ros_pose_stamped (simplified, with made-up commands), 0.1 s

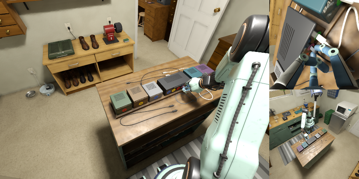R 400 -374 920, 60 0 -80, -80 1 -60, 18, tips 0 28 100, 13 2 146, -10 3 146. Base. Camera 43 176 1527, 60 -28 -75, -43 -90 0
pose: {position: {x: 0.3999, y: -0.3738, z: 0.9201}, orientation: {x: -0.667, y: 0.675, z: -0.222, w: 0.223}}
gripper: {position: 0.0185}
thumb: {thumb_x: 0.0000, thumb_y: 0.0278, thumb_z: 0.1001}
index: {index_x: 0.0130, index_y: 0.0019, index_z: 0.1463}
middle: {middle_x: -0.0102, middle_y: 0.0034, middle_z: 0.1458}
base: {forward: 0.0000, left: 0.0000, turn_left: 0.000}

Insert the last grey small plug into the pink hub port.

pose: {position: {x: 0.3974, y: -0.3736, z: 0.9203}, orientation: {x: -0.667, y: 0.675, z: -0.222, w: 0.224}}
gripper: {position: 0.0032}
thumb: {thumb_x: 0.0000, thumb_y: 0.0279, thumb_z: 0.1000}
index: {index_x: -0.0034, index_y: -0.0015, index_z: 0.1382}
middle: {middle_x: 0.0049, middle_y: -0.0007, middle_z: 0.1380}
base: {forward: 0.0000, left: -0.0001, turn_left: 0.000}
